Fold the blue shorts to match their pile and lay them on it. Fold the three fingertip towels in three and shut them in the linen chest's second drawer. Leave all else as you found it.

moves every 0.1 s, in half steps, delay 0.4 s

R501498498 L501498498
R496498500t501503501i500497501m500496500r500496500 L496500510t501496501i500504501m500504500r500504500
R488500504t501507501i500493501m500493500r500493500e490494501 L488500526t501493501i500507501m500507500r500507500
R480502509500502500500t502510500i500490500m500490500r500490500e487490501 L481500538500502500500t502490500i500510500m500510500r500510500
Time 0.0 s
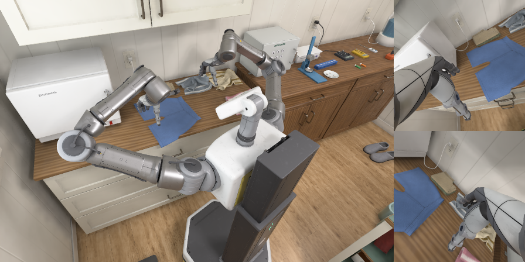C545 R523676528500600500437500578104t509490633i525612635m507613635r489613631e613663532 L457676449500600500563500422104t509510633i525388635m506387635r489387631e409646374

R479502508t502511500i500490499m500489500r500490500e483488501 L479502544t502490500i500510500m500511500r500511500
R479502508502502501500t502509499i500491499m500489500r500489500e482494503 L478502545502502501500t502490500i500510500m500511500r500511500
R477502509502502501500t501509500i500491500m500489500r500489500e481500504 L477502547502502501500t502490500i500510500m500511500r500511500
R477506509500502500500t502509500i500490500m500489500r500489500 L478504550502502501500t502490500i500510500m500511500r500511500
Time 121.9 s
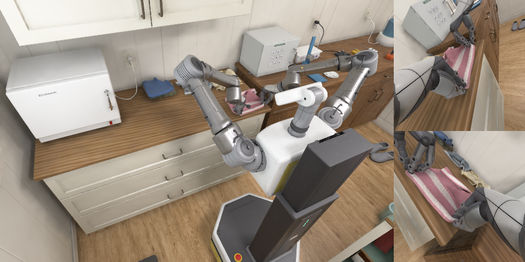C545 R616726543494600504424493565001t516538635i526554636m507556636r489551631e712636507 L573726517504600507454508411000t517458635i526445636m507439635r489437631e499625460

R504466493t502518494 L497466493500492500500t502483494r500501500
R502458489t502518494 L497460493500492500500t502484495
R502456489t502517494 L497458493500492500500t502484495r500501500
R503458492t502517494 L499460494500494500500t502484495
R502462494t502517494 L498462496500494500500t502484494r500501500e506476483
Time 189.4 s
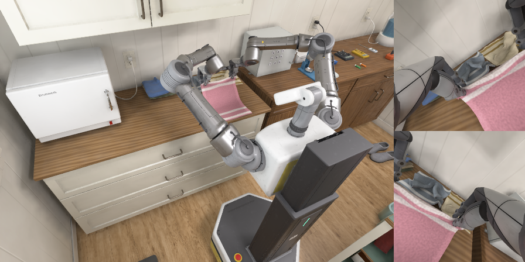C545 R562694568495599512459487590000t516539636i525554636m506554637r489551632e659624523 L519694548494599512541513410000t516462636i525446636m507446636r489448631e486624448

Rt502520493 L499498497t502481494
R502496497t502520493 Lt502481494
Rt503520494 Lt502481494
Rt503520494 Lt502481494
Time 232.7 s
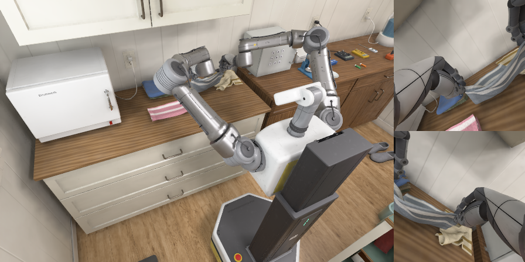C545 R548684566485593533461463584000t518548634i525564634m506557637r489555632e647614516 L504684546485593534539537416000t518455634i526441636m506451634r489449631e483616434

R505490492t501513495e497494493 L505490492502500501500t501486495e506494499
R511478483502500501500t501513495 L509478482503500502500t501486495e505488489
R516468475503500502500t501513495 L512470474503500502500t501486495e500486481
R516468472504500500500t501513495 L514466471504500500500t501486495
R516466472504500500500t501513495 L515466469504500500500t501486495
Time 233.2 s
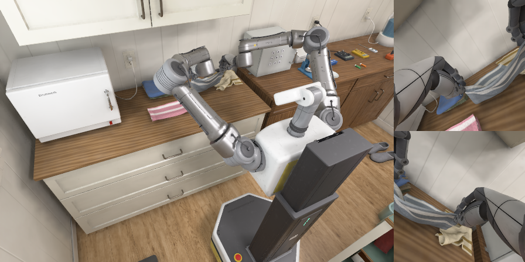C545 R548684566484593534461463584000t518548634i525564634m506557637r489555632e647613515 L504684546484593534539537416000t518455634i526441636m506451634r489449631e483615434

R518466471505500503500t501513495 L515466469503500502500t501486495
R520464468505500503500t501513495 L516464467505500503500t501486495
R523462467503500502500t501513495 L522462466505500503500t501486495
R524462466503502502500t501513495 L521462464503500502500t501486495
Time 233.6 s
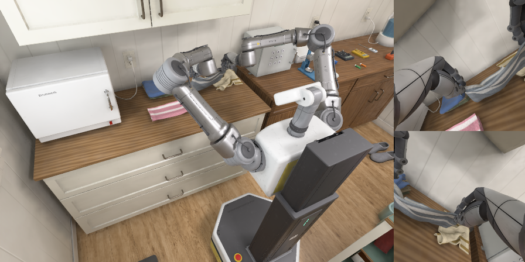C545 R551678562484592536461460583000t518548634i525565634m506557637r489555632e650610513 L506678541484592536538540417000t518455634i526441636m506451634r489449631e483612430

R525462464506502502500t501513495 L523462465503500502500t501486495
R526464462506500502500t501513495 L525462464505500503500t501486495
R528462463t501513495 L528462463505500503500t501486495e511480476
R531460466503500502500t501513495 L531460463503500502500t501486495e513478475
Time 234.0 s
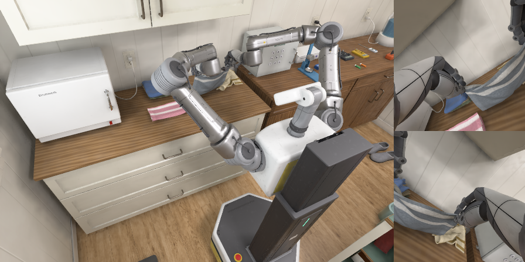C545 R555670554481590540463456582000t518548634i525565634m506557637r489555632e657604508 L510670533482590540537544419000t518455634i526441636m506451634r489449631e483608421

R533458464506500502500t501513495 L531458463503500502500t501486495
R532456461504500500500t501513495 L532456461503500502500t501486495
R533458459503500502500t501513495e537484472 L530458460503500502500t501486495
R535462460503500502500t501513495 L533462459503500502500t501486495
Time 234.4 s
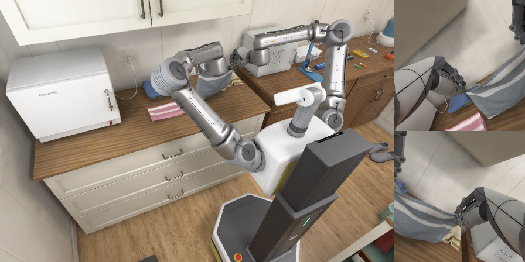C545 R561661547480588543463452580000t518548634i525565634m506557637r489555632e665600503 L515661526480588544536548420000t518455634i526441636m506451634r489449631e485604415

R535464460504500500500t501513495 L534464458503500502500t501486495
R535470460504500500500t501513495 L533472459503500502500t501486495
R534480458503500502500t501513495 L533478459503500502500t501486495
R533486459t501513495 L533486459t501486495e515482484
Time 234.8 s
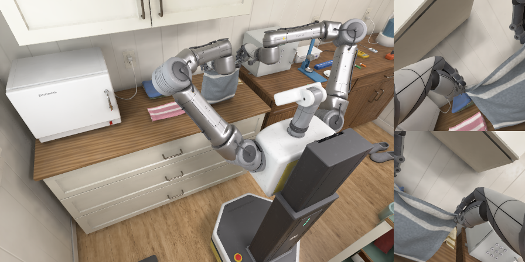C545 R567653540478586546464449578000t518548634i525565634m506557638r489555632e671598498 L521653518479586546536551421000t518455634i526441636m506451634r489449631e486601410

R533490459t501513495 L534492458t501486495e517484485
R534494458498500499500t501513495 L534494458498500499500t501486495e513488487
R533496459497500498500t501513495 L533494459t501486495e512488489
R532494461497500498500t501513495 L532494461497500498500t501486495e514488490
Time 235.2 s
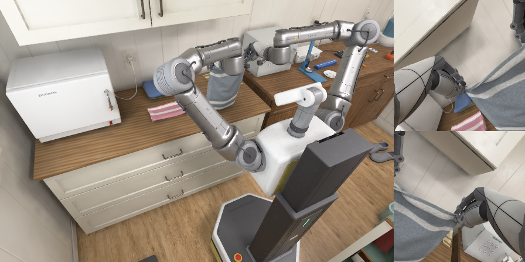C545 R575647530477584549465446576000t518548634i525565634m506557638r489555632e682596492 L529647509478584549535554423000t518455634i526441636m506451634r489449631e489597404

R530496460497502498500t501513495e525512497 L532496461t501486495e509494494
R530496460497502498500t501513495e522514502 L530496460496500500500t501486495e501502503
R528498463497500498500t501513495e522514502 L528498463t501486495e500500504
R526496467497500498500t501513495e520514506 L526498467497500498500t501486495e501498506
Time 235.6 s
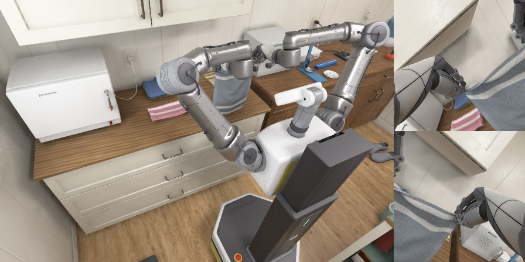C545 R583646521477585548465447577000t518548634i525565634m506557638r489555632e689596488 L536645500478585549535553423000t518455634i526441636m506451634r489449631e492594400

R526498467t501513495e518514505 L528498468t501486495e501502510
R518498476498500499500t501513495 L521498475t501486495e498504511
R508498488t501513495 Lt501486495
R500500496t501513495 Lt501486495
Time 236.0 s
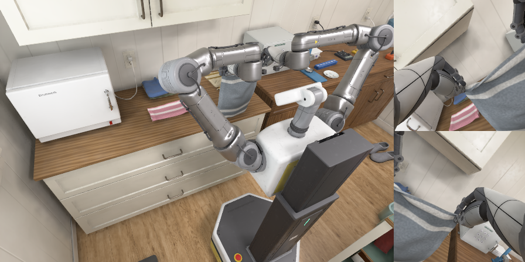C545 R588645514478586547464449578000t518548634i525565634m506557638r489555632e693598488 L542645492479586547536551422000t518455634i526441636m506451634r489449631e493594400

Rt501513495 L498500499t501486495
Rt501513495 Lt501486495
Rt501513495 Lt501486495
Rt501513495 Lt501486495
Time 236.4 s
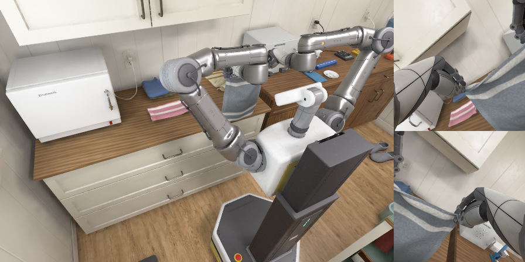C545 R593645509479586546464450579000t518548634i525565634m506557638r489555632e696600488 L546645488479586546536550421000t518455634i526441636m506451634r489449631e493594401

Rt501513495 Lt501486495
Rt501513495 Lt501486495
Rt501513495 Lt501486495
Rt501513495 Lt501486495
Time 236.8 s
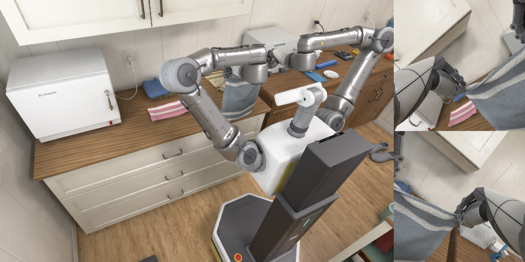C545 R592645509479587545464450579000t518548634i525565634m506557638r489555632e695600488 L546645488479587546536550421000t518455634i526441636m506451634r489449631e493594401

Rt501513495 Lt501486495
Rt501513495 Lt501486495
Rt501513495 Lt501486495
Rt501513495 Lt501486495
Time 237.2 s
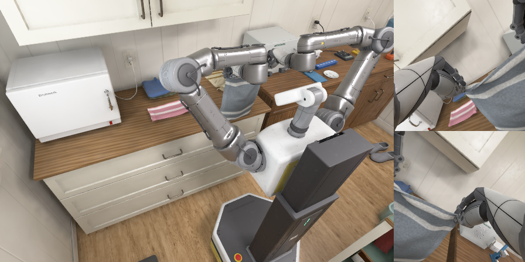C545 R592645509479587545464450579000t518548634i525565634m506557638r489555632e695600488 L546645488479587546536550421000t518455634i526441636m506451634r489449631e493594401

Rt501513495 Lt501486495
Rt501513495 Lt501486495
Rt501513495 Lt501486495
Rt501513495 Lt501486495
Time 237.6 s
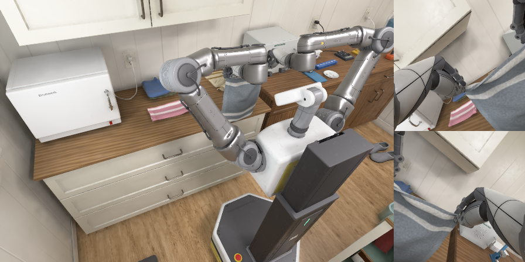C545 R592645509479587545464450579000t518548634i525565634m506557638r489555632e695600488 L546645488479587546536550421000t518455634i526441636m506451634r489449631e493594401

Rt501513495 Lt501486495
Rt501513495 Lt501486495
Rt501513495 Lt501486495
Rt501513495 Lt501486495
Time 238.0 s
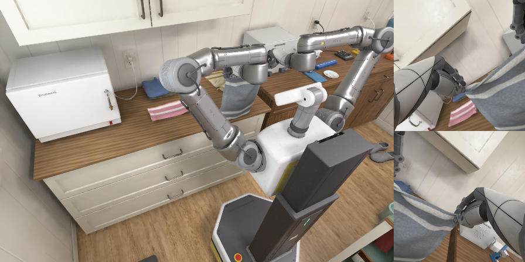C545 R592645509479587545464450579000t518548634i525565634m506557638r489555632e695600488 L546645488479587546536550421000t518455634i526441636m506451634r489449631e493594401

Rt501513495 Lt501486495
Rt501513495 Lt501486495
Rt501513495 Lt501486495
Rt501513495 Lt501486495
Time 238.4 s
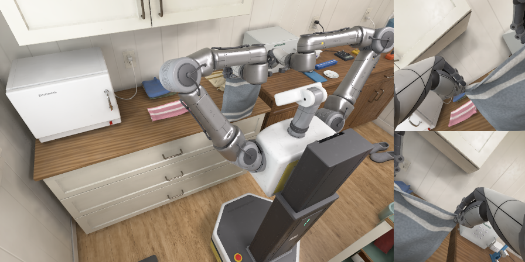C545 R592645509479587545464450579000t518548634i525565634m506557638r489555632e695600488 L546645488479587546536550421000t518455634i526441636m506451634r489449631e493594401

Rt501513495 Lt501486495
Rt501513495 Lt501486495
Rt501513495 Lt501486495
Rt501513495 Lt501486495
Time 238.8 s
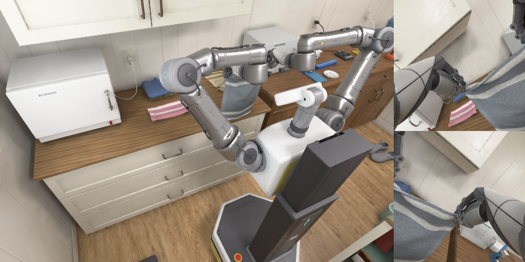C545 R592645509479587545464450579000t518548634i525565634m506557638r489555632e695600488 L546645488479587546536550421000t518455634i526441636m506451634r489449631e493594401

Rt501513495 Lt501486495
Rt501513495 Lt501486495
Rt501513495 Lt501486495
R505504492495500497500t501513495 L500508488495500497500t501486495
